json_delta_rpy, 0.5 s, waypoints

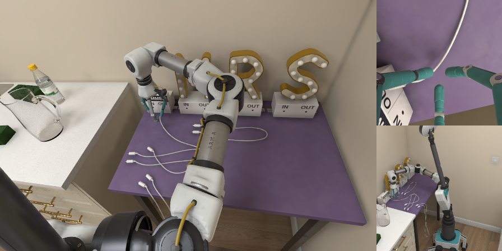R 671 -35 70, 4 0 -100, -55 84 -2, 22, tips 0 -17 200, 15 8 200, -15 9 200. Base. Camera 6 -275 696, 68 11 -72, 2 -99 -13

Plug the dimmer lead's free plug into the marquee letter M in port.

{"arm": {"position": {"x": -119.3, "y": 15.1, "z": -0.6}, "rotation": {"roll": 0.0, "pitch": 1.5, "yaw": 34.9}, "thumb": {"thumb_x": 0.0, "thumb_y": -0.1, "thumb_z": 0.0}, "index": {"index_x": 0.2, "index_y": 0.0, "index_z": 0.0}, "middle": {"middle_x": -0.4, "middle_y": 0.5, "middle_z": 0.0}}, "base": {"forward": 0.0, "left": 0.2, "turn_left": 0.0}}
